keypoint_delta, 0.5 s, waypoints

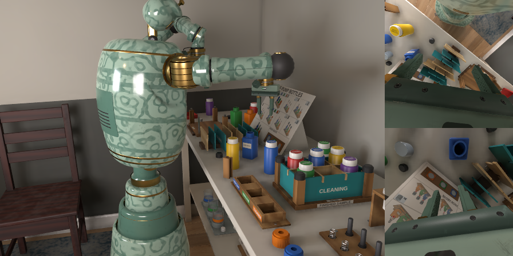R 303 334 1413, 0 100 0, -90 0 44, 40. L 18 207 1446, 0 100 0, -56 0 83, 110. Base. Camera 1325, -1 27 96, 100 4 0

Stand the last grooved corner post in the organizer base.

R499500504501501500501501500 L499501505500500500500500500 B466416354
